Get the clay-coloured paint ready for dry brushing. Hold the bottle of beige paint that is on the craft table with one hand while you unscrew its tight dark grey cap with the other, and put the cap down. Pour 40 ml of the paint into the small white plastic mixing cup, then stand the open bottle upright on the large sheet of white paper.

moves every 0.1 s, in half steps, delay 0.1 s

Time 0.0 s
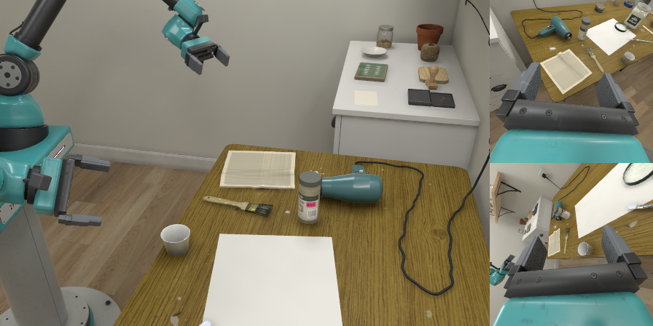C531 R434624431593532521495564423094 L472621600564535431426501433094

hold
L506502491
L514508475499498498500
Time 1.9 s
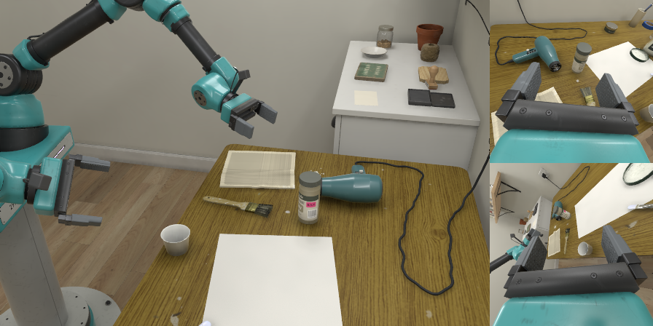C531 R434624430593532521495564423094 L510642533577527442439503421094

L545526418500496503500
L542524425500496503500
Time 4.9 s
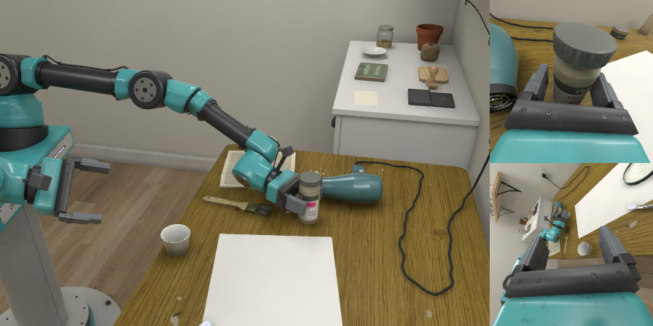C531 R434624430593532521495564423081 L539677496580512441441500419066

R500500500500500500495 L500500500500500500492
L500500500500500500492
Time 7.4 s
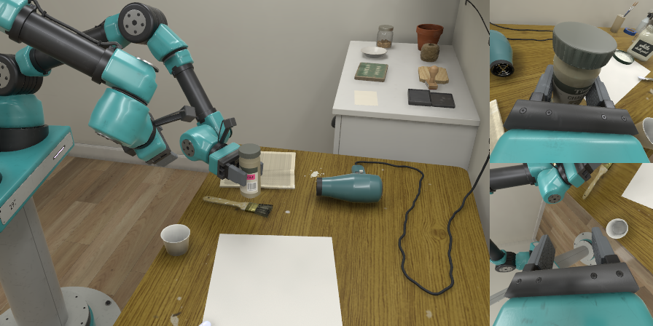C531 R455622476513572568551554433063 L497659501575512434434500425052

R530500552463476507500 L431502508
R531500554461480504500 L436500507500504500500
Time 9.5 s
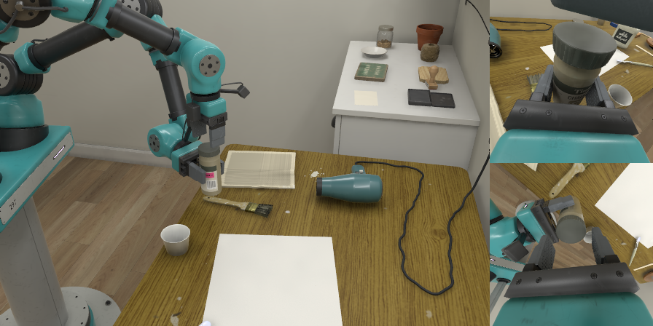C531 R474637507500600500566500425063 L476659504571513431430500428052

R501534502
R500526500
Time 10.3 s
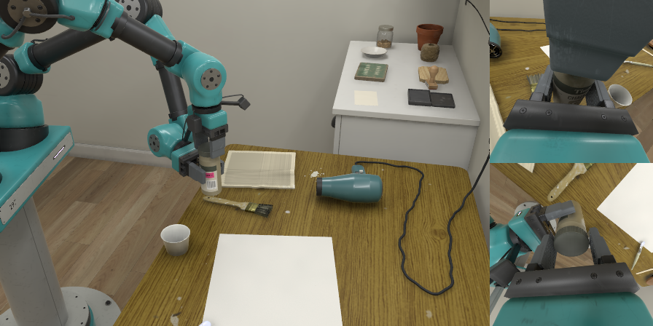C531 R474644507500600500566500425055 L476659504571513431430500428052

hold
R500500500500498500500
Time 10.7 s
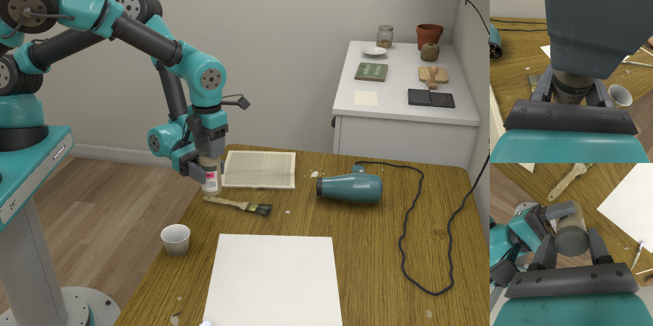C531 R475644507500600500567500426053 L476659504572513431431500428052

R499500498501454502500 L496500498498514501500
R499500498500438500500 L496500498500520500500
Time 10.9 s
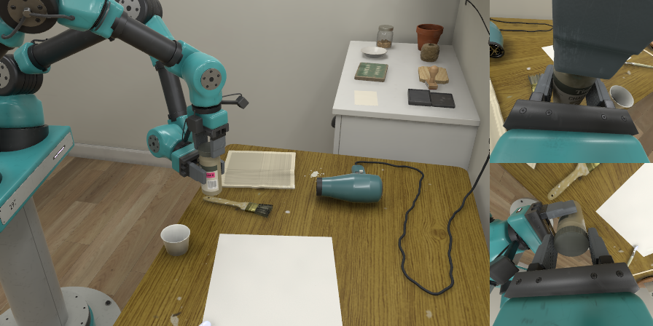C531 R475644507500600500578500437053 L476659504571512431430500428052

R498500501500422500500 L497498500500520500500
R497500502501410502500 L498500497500522500500
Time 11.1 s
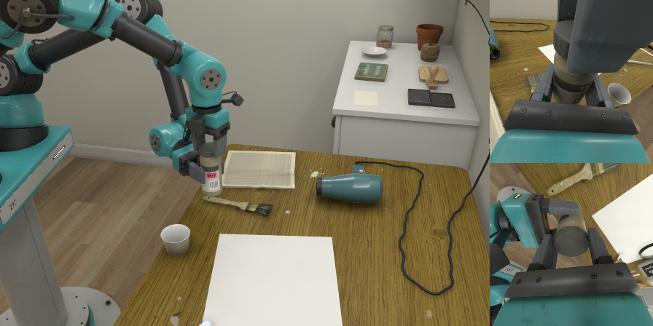C531 R475644507501600500588499452053 L476659504569512428428501431051

R498500501501398502500 L499500496500526500500
R498498501501396502500 L499500496500524500500
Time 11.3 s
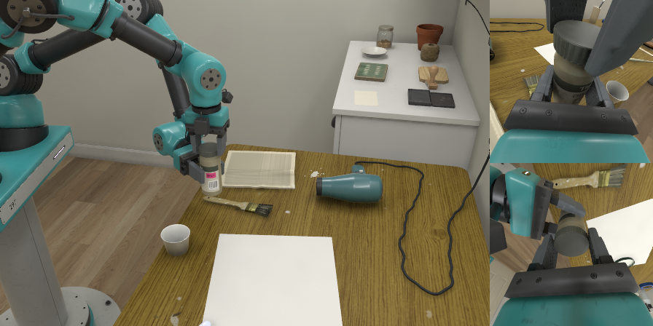C531 R474644507500600500600500495053 L476659504561512422421500439051

R498498501501398502500 L499498498500520500500
R498498501501398502500 L499500498500520500500
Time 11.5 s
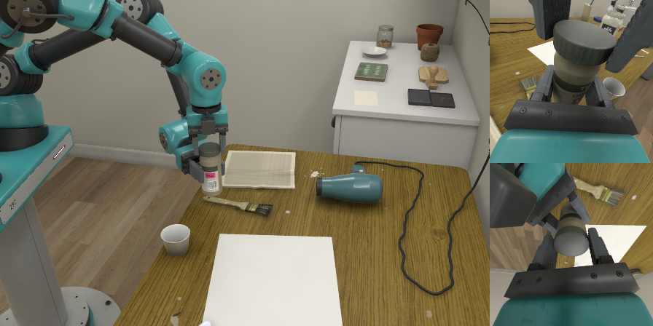C531 R474644507500600500594500534053 L476659504555512417417500445051

R501500502501398502500 L498500497500520500500
R501500502501400502500 L498500497500518500500
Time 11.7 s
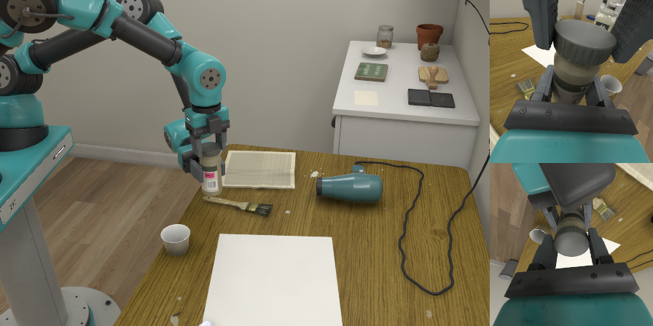C531 R474643507500600499581500559053 L476659504550512414414500449051

R501498502503398500500 L498500497502518499500
R501498502503398500500 L498500497502520499500
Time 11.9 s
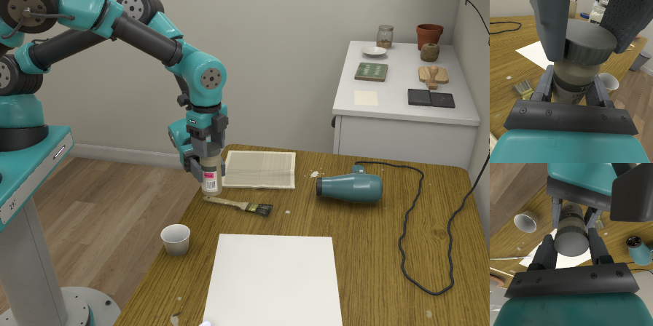C531 R474643507500600499552501585053 L475659504544512411411499455051

R501500502502400499500 L498500497502520499500
R500500503502398499500 L498500497502518499500
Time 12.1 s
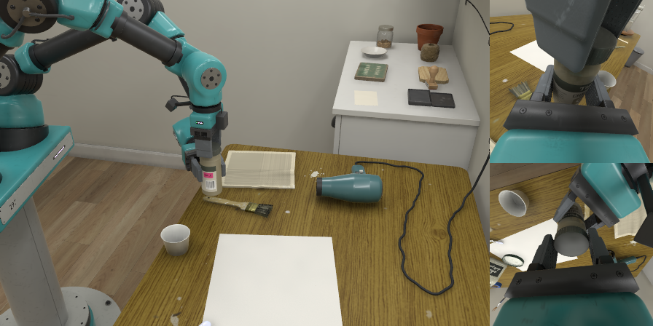C531 R474643507500600499506501600053 L475659504536512408407499464051

R500498503503398500500 L498500497502518499500
R501498502503400500500 L498500497502520499500
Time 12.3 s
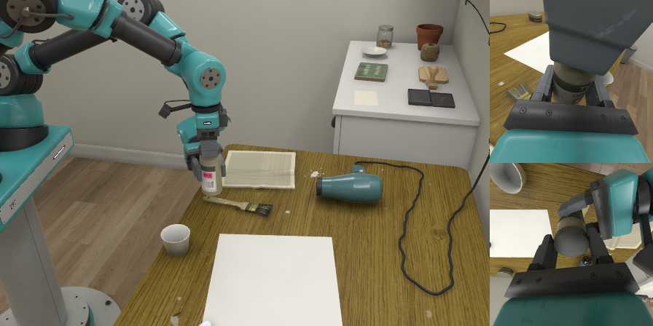C531 R474643507500600499477501597053 L475659504532512406405500468051

R501500502503400500500 L496500495500520500500
R500498503503398500500 L496500495500518500500
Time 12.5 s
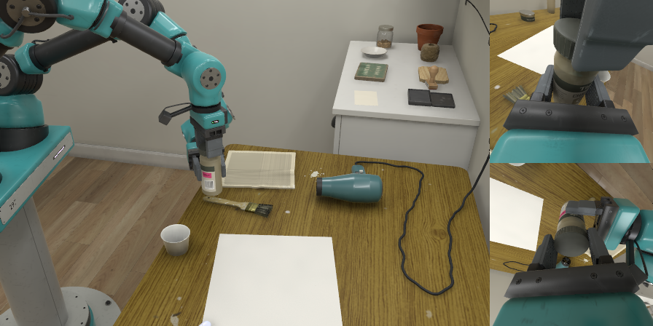C531 R474643507500600500435500576053 L475659504523512403403499477051

R501498504503398500500 L496500495502518499500
R501498504503398500500 L496500495502520499500
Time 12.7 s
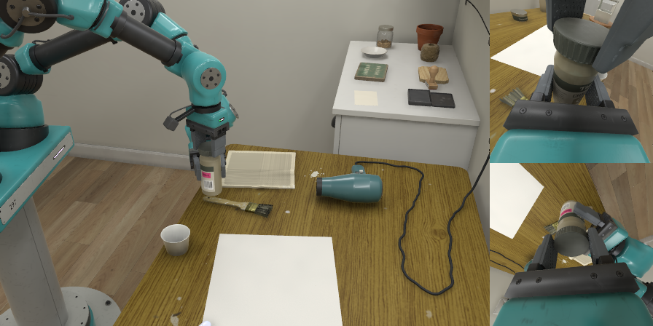C531 R474643507500600499411500545053 L475659504517512402401500483051

R500498503503400500500 L496500495502520499500
R500498503503398500500 L496500495502520499500
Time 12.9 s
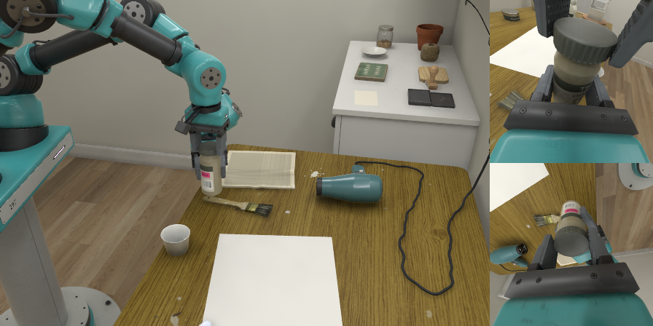C531 R474643507500600500400500509053 L474659504509512401400500491051

R500498503503398500500 L498500494502518499500
R500498503503398500500 L498500494502518499500
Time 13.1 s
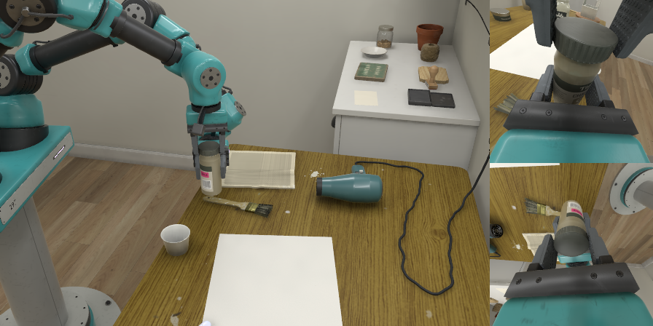C531 R474643507500600500402500480053 L474659504504512401400500496051

R500496503501400502500 L498500494502518499500
R500496503501400502500 L498500497502518499500
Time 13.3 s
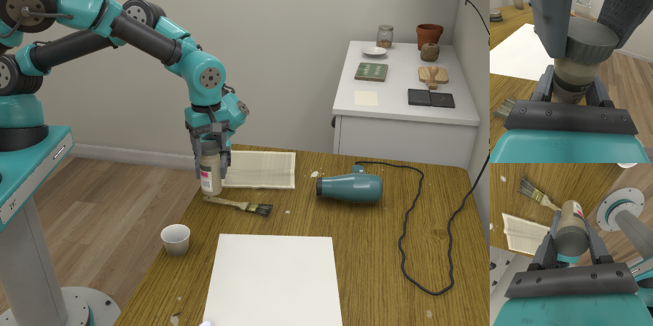C531 R474643507501600500417500444053 L474659504497511401400500503051

R500496503501400502500 L498502497503518500500
R500496503501402502500 L498502497503518500500
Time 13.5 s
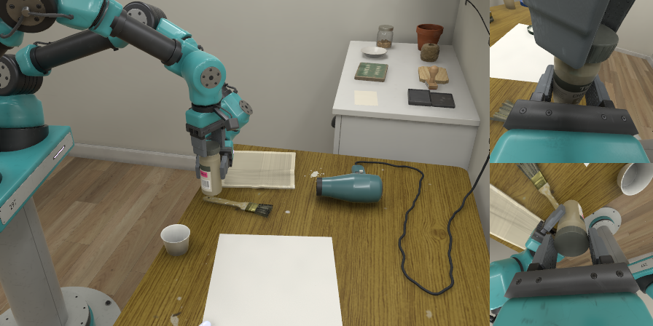C531 R475643507500600500452500412053 L474659504489511401401500512051

R500496503501408502500 L498502497503518500500
R498494501501420502500 L498502497503516500500
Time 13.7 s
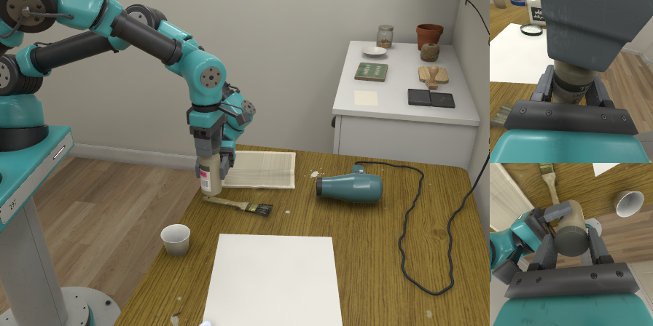C531 R475643507500600500478500403053 L473659504484511402401500517051

R498494501501438502500 L499502496502512499500
R498494501500456500500 L499500496502508499500
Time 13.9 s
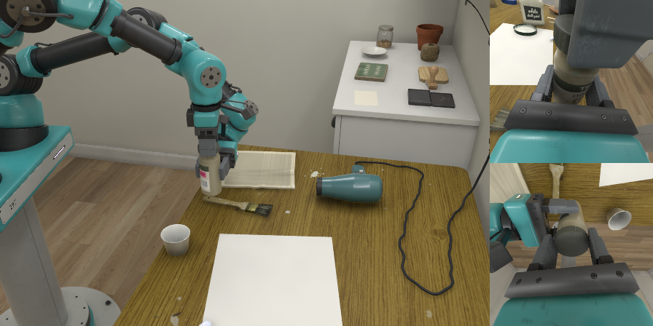C531 R474642507500600500506500400053 L473659504478512403402500522051

R501496502502474499500
R501494502 L499500498
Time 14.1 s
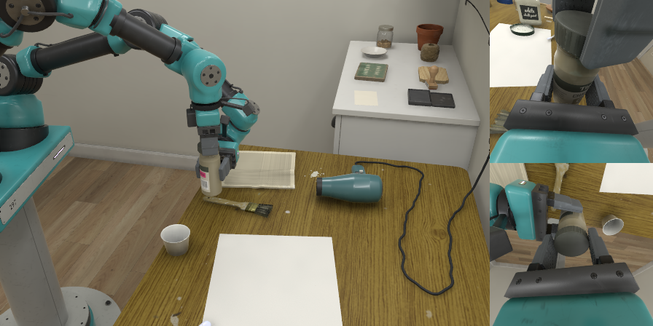C531 R474642507500600500521500402053 L473659503476512404403501525051

hold
hold
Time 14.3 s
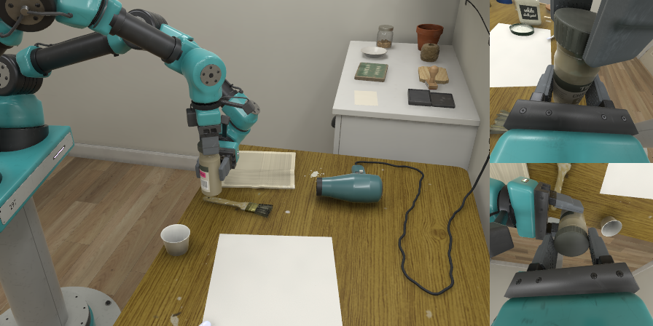C531 R474641507500600500522500402053 L473659503476512404403500525051

hold
R498478494500508500500
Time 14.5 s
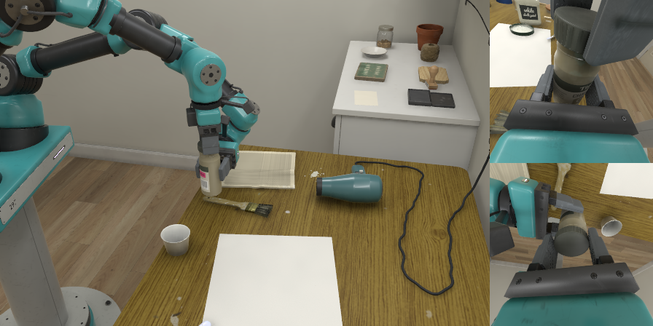C531 R474641507500600500522500402053 L473659503476512404403500525051

R495458486500520500500
R490462465500548500500
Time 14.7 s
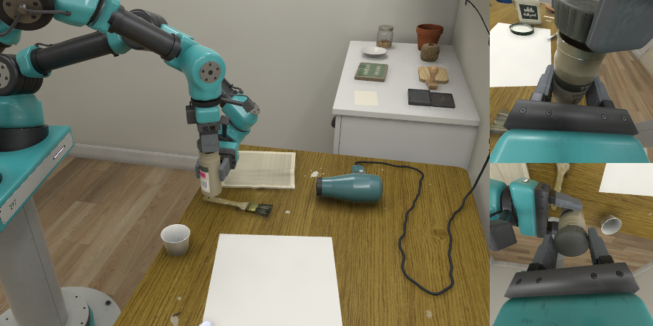C531 R474636506500600500515500401053 L473659503476512404403500525051

R483482446498576501500
R481494432498588501500
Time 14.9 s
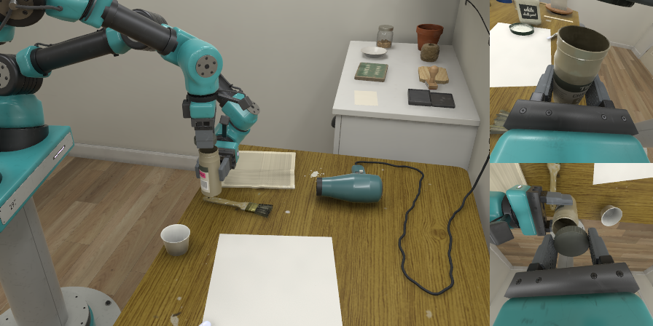C531 R472634500500600500486500401053 L473659503476512404403500525051

R481498432500592500500
R480500431500594500500
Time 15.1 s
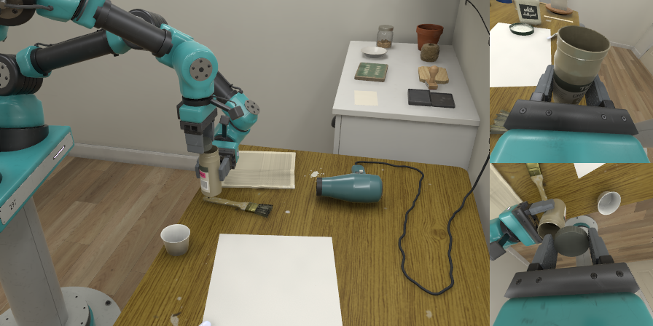C531 R471634494500600500462500408053 L473659503476512404403500524051

R478504429498594501500
R477510428498594501500
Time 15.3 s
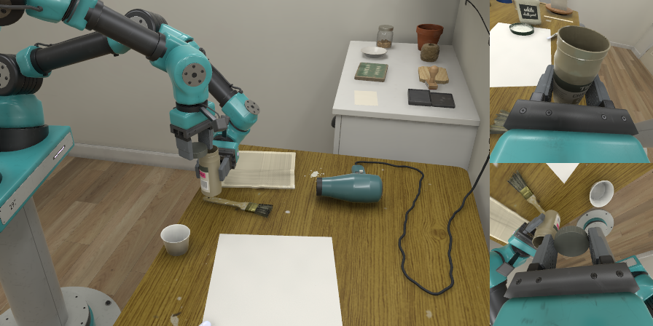C531 R468634485500600500426500433053 L473659503476512404403500524051

R478516425498596501500
R478526422500594500500
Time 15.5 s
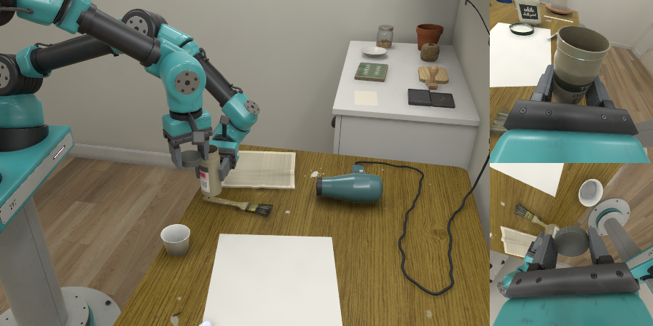C531 R466636478500600500410500457053 L473659503476512404403500524051

R477536420498590501500
R476546419497586500500
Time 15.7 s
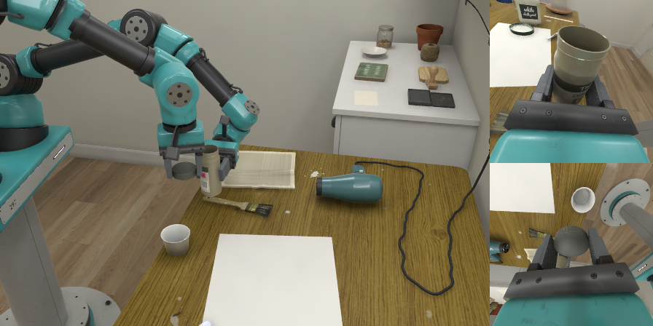C531 R463640468500600500400500498053 L473659503476512404403500524051

R474556420497580500500
R478562425497570500500
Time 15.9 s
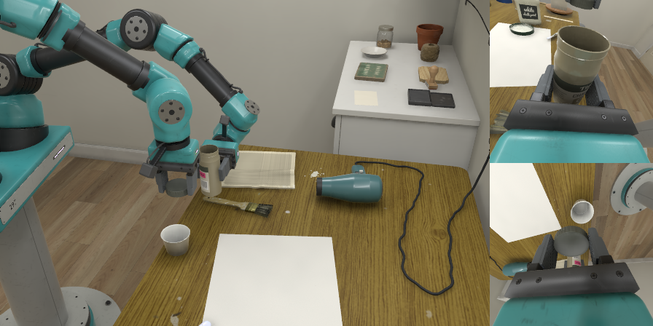C531 R460646459500600500404500529053 L473659503476512404403500524051

R478566425500566500500
R478568425500564500500
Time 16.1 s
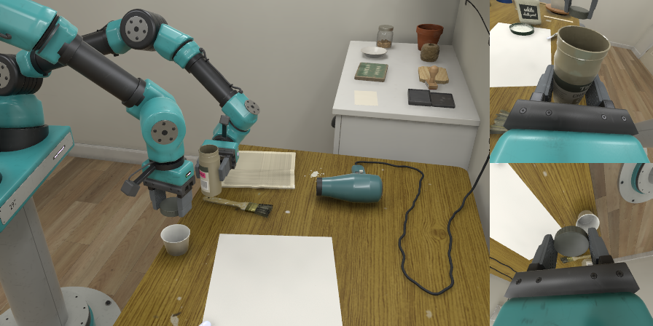C531 R457654450500600500415500553053 L473659503476512404403500524051

R478566429500562500500
R478566429499560498500
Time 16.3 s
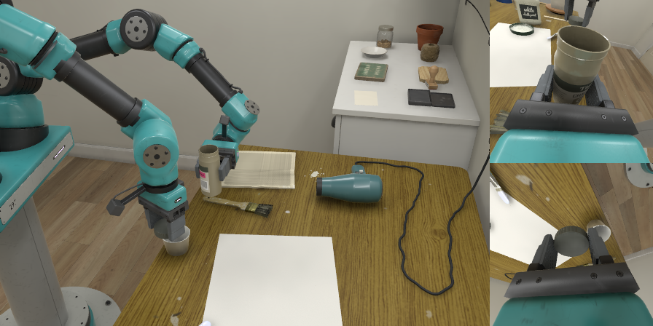C531 R456659444500600500426500567053 L473659503476512404403500524051

R477568428499562498500
R480570435500556500500
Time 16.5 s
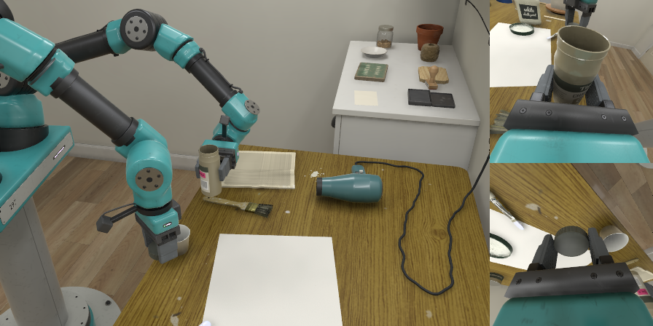C531 R453668434500600500448500586053 L473659503476512404403500524051

R485572445500546500500
R490570465498530501500
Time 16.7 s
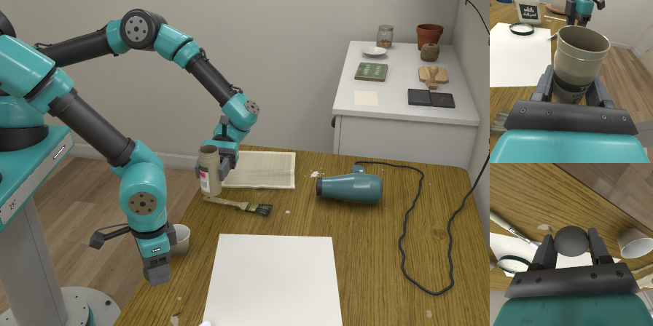C531 R451674429500600500461500592053 L473659503476512404403500524051

R494566482500516500500
R498552494
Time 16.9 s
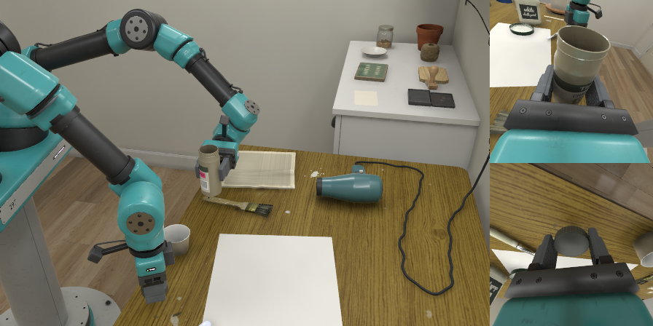C531 R450682426500600500471500596053 L473659503476512404403500524051

R499536498
R501526502
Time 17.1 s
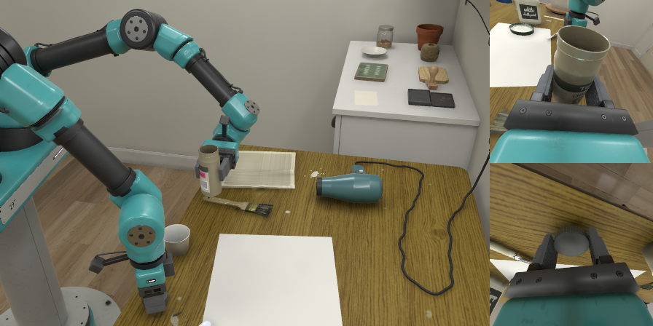C531 R450687426500600500472500596053 L473659503476512404403500524051

R500518500
R500508500
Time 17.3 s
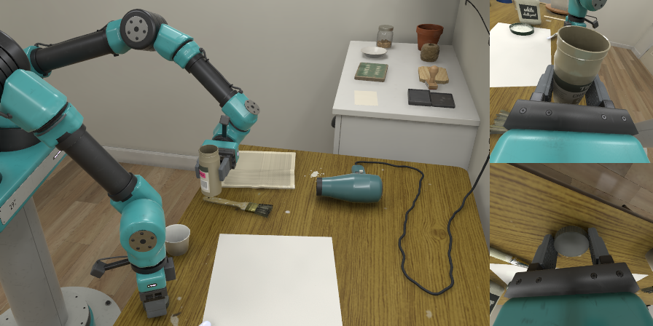C531 R450690426500600500471500596053 L473659503476512404403500524051

R500502500
hold
